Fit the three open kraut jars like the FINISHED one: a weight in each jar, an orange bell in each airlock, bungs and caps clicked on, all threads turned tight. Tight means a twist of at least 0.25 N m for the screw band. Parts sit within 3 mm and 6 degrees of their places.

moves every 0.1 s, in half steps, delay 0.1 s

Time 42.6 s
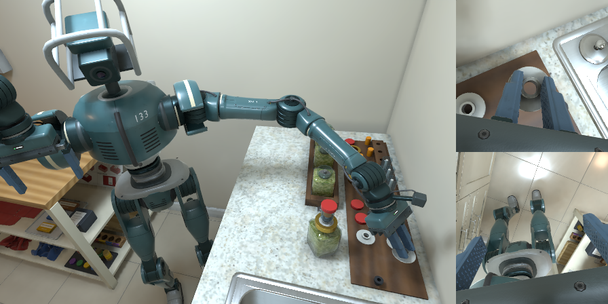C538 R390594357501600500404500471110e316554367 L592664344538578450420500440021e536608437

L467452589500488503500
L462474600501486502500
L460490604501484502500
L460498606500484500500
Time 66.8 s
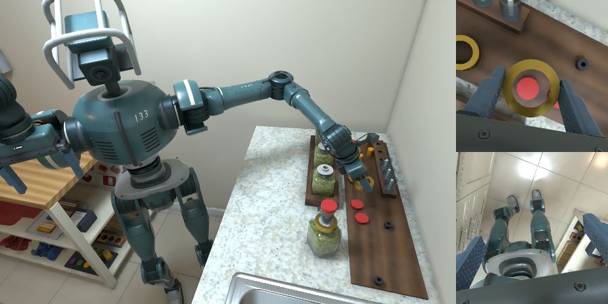C538 R390594357500600500404500471110e316554367 L588663405551586498494501400059e534604473

L425442543501520494500e459506580
L427444542499518496500
L430454539500518497500
L442480533500516497500
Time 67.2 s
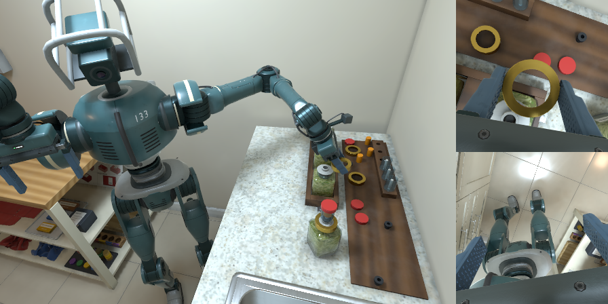C538 R390594357501600500404500471110e316554367 L573650414553584490480501402059e525605491

L457506523500512497500
L473530514
L486540508500502500500
L497528502
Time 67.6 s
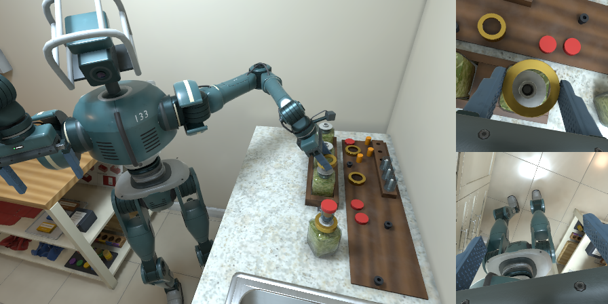C538 R390594357501600500404500471110e316554367 L564653419554583486473501404059e519605500

hold
hold
hold
L498508501
L494516502e497508502
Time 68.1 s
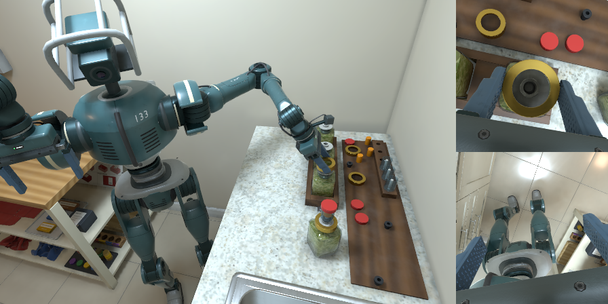C538 R390594357501600500404500471110e316554367 L564655419554583486473501404059e518604500

L496516501
L500510500
L504504499
L506502498500500503500
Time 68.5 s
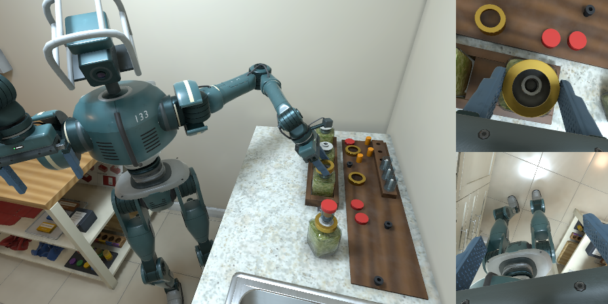C538 R390594357501600500404500471110e316554367 L564658419554583486473501404059e518605500

L506504498505500514500
L504506499506500523500
L499506498505502518500
L497504500
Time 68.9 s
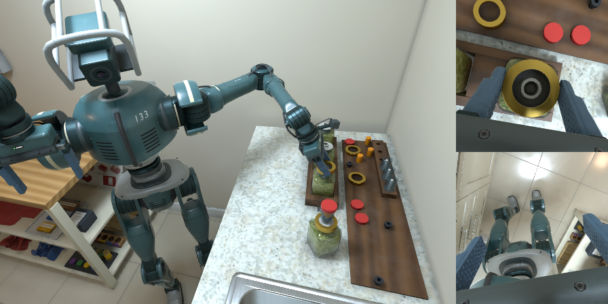C538 R390594357501600499404500471110e316554367 L565659419546588488473501404059e520605498

L498504501
L498506501
L500506500
hold
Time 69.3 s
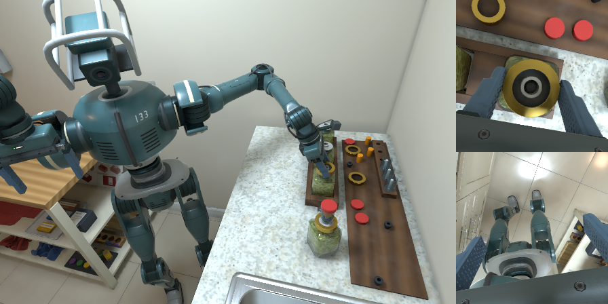C538 R390594357501600500404500471110e316554367 L564660419543589488472501404059e520605498

hold
L500502500500500500510
hold
hold
hold
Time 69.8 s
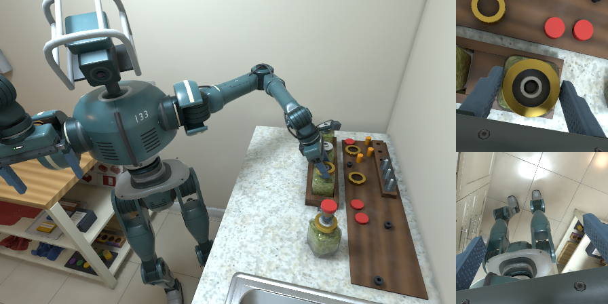C538 R390594357501600500404500471110e316554367 L564660419543590488472501404069e520605498

L500500500502494506500
L498502501505486518500
L498504501506480530500
L497502502506478533500
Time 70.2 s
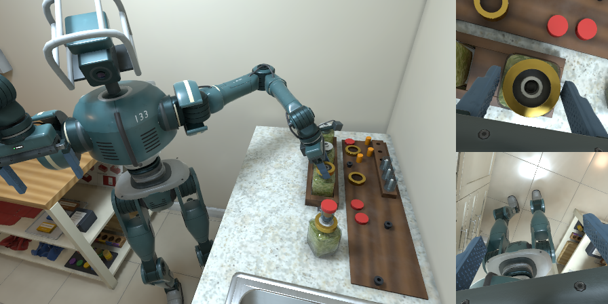C538 R390594357501600499404500471110e316554367 L564660419538592492477501403069e522605496

L497502502506480533500
L496502501503480532500
L496502501503478532500
L496500501503478532500
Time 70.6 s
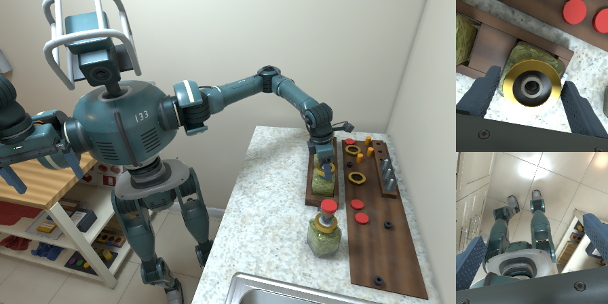C538 R390594357501600499404500471110e316554367 L563661419518598499490501401069e526605489

L497500500500472524500
L499500498498458511500
L498500501500436503500e500504497
L498500501500414500500
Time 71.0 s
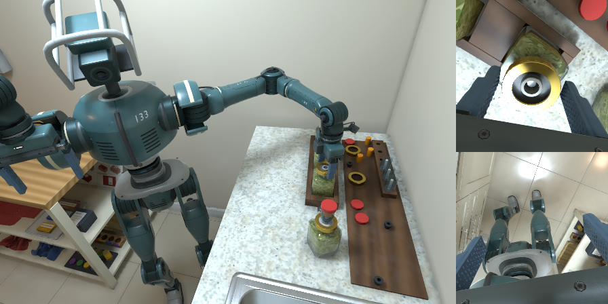C538 R390594357501600500404500471110e316554367 L563661419498600501515501401069e528604485

L500500500500402500500
L502500499500398500500
Re499500498 L500500500500398500500e500504500
L500500500500398500500
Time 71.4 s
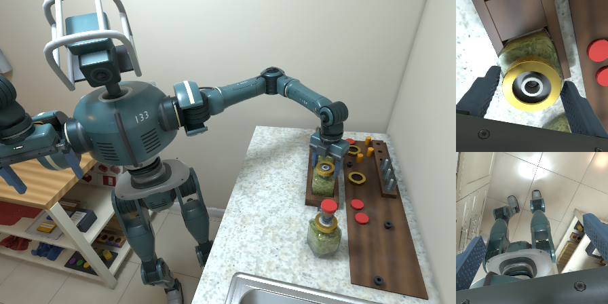C538 R390594357501600500404500471110e316555367 L563661419498600501574502433069e528604485

L500500500500408500500
L500500500500424500500
L500500500500450500500
L500500500500478500500
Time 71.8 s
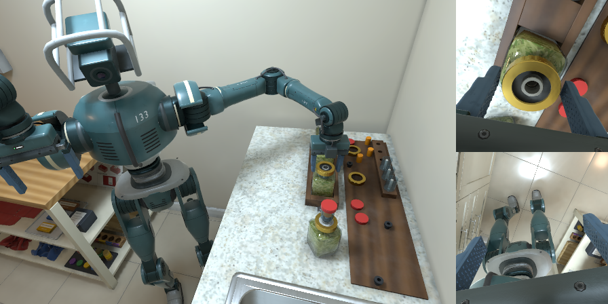C538 R390594357501600499404500471110e316555367 L563661419498600501600502493069e528605485

hold
hold
L500500500500502500479
hold
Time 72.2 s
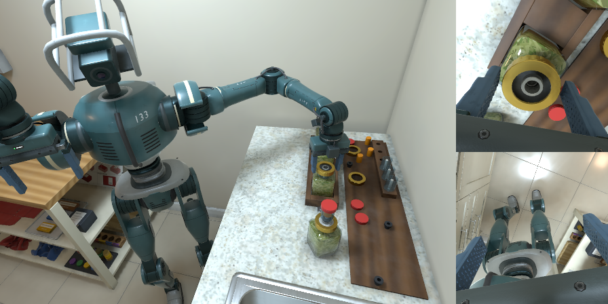C538 R390594357501600500404500471110e316555367 L563661419498600501600502503069e528605485

L500500500500500500500
hold
hold
hold
L500500500500528500500
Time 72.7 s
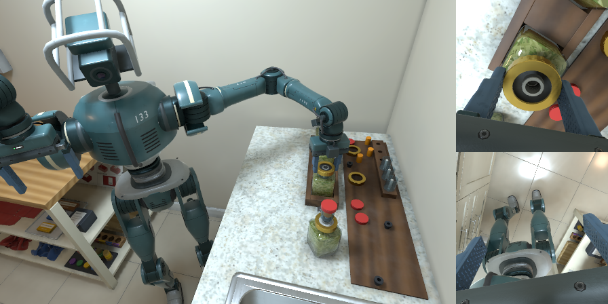C538 R390594357501600500404500471110e316555367 L562661419498600501600502503059e528605485

Re499500498 L500502500500558500500e500506500
L500502500500584500500
L500502500500602500500
L500502500500610500500
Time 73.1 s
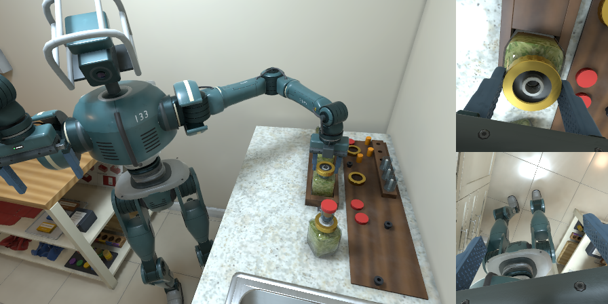C538 R390594357501600500404500471110e316555366 L562661419498600501590502457059e528605485

L500502500500612500500e499502498
Re501494504 L500502500500612500500
L500502500500612500500e500502497
L500502500500612500500
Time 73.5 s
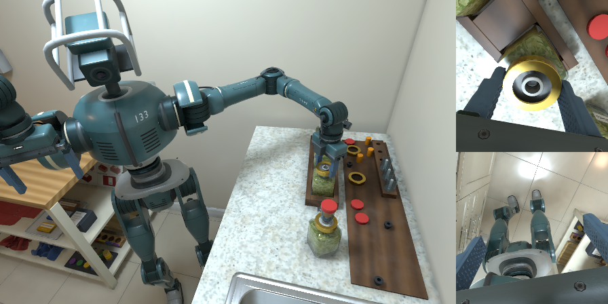C538 R390594357501600499404500471110e316554367 L562661419498600501530502405059e528605485

L502502499502612499500
L502502499502612499500e502502499
L502502499500612500500
L500502500500612500500
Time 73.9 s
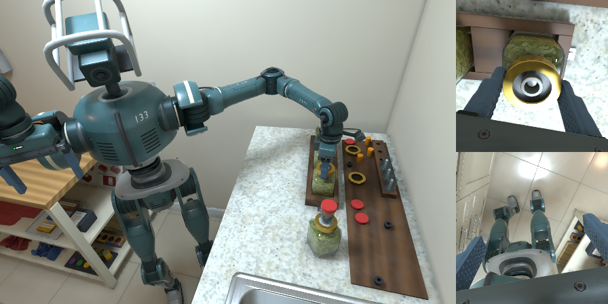C538 R390594357501600499404500471110e316555367 L562661419498600501450500414059e528605485

L500502500502612499500
Re499500498 L500502500502612499500e500504500
L500502500500612500500
L500502500500612500500
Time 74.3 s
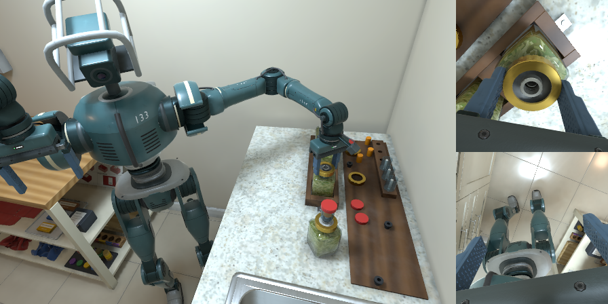C538 R390594357501600499404500471110e316555367 L562661419498600501402498478059e528605485

L500502500502612499500
Re499500498 L500502500502612499500e500504500
L500502500500612500500
L500502500500612500500
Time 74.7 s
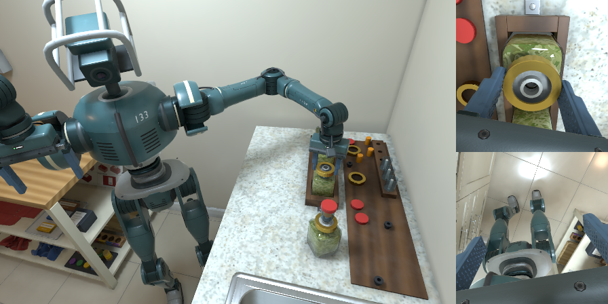C538 R390594357501600500404500471110e316555367 L563661419498600502413498548059e529605485

L500502500500612500500
Re499500498 L500502500500612500500e500504503
L500502500500612500500
L500502500500612500500
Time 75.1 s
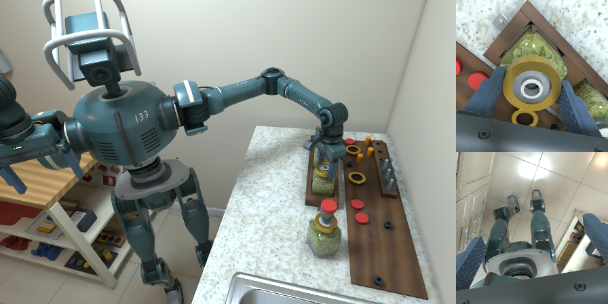C538 R390594357501600500404500471110e316555367 L563661419498600502476498597058e529605485

L500502500500610500500
L500502500500598500500
Re502500499 L500502500500580500510e498506501
L500502500500548500500
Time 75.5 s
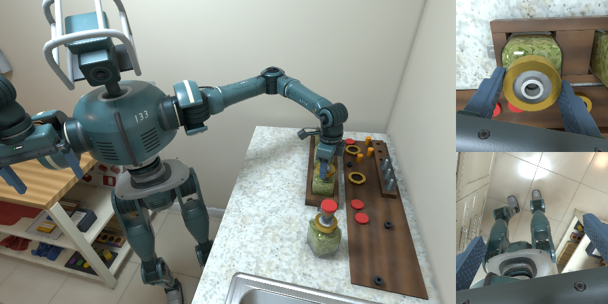C538 R390594357501600500404500471110e316555366 L563662419499600501558500581058e529604485

L500500500
hold
hold
L500500500
hold
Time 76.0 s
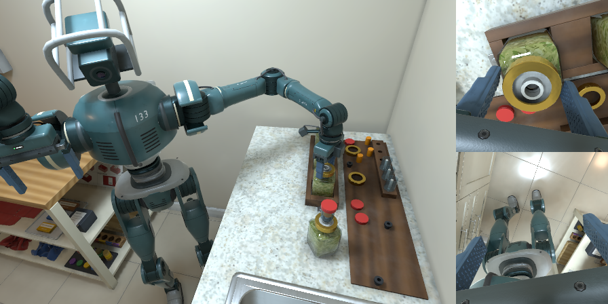C538 R390594357501600500404500471110e316555366 L563662419499600501569500572068e528605485

hold
L500500500500476500500
L500500500500446500500
L500500500500418500500
L500500500500400500500
